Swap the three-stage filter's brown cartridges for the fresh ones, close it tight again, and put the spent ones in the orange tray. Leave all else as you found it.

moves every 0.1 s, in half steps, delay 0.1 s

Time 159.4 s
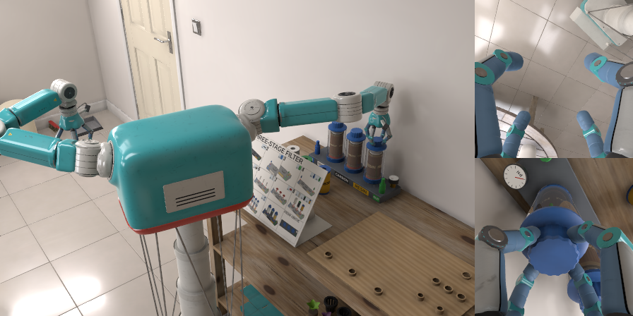C531 R625759699500600500416500554041t500474622i526500622m500528622r472500622e582692643 L343728660500600500596500529080t500546623i547500623m500453623r454500623e300687603

R497496500500398500500t500521490i470500484m500470485r531500484
R497496500500396500500m500471485r530500484
R497496500500396500500i471500485m500471486e500508497
R497496500500396500500t500520491r530500485
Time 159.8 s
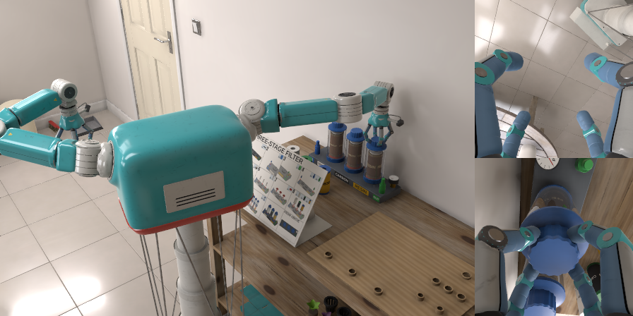C531 R625758699501600500402500479041t500474622i526500622m500528622r472500622e582694642 L343729660500600500596500529080t500546623i547500623m500453623r454500623e300687603

R497496500501404502500t500516494i478500490m500478491r523500490
R496496498500440500500t500505499i492500498m500492498r508500498
R496498498500478500500t500499500i501500500m500501500r499500500
Rt500498500i502500500m500502500r498500500
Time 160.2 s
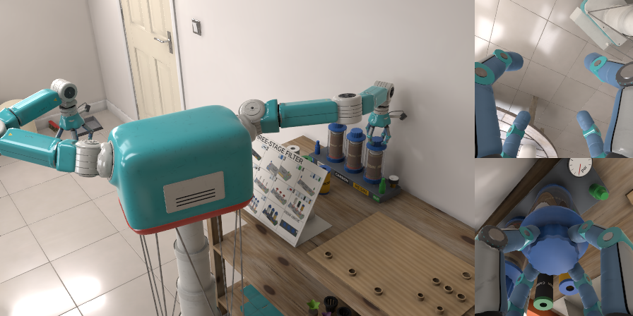C531 R625758700500600500422500438043t500472623i528500623m500528622r471500623e582694642 L343728660500600500596500529080t500546623i547500623m500453623r454500623e300687603

R497498500498512501500t500498500i502500500m500503500r497500500
R497498500498546501500t500497500i503500500m500504500r496500500e499506498
R499498498500578500500t500495500i506500500m500504500r496500500
R500498497500592500500t500494500i507500500m500504501r497500500
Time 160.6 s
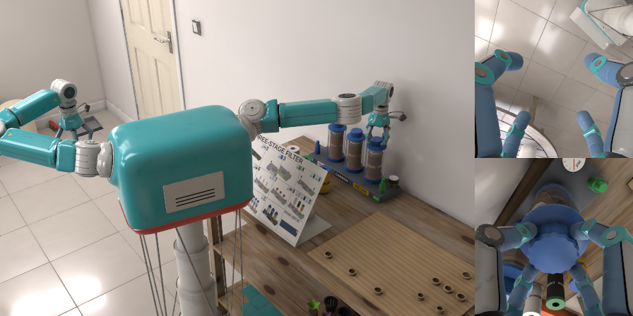C531 R625758700500600500406500465052t500467623i532500623m500532622r467500623e582694642 L343729660500600500596500529080t500546623i547500623m500453623r454500623e300687603

R502498499500594500500t500496500i504500500r498500500e500496503
R500498500500596500500t500499500
R500498500500596500500m500501500
R500496500500594500500m500501500r499500500e500498500
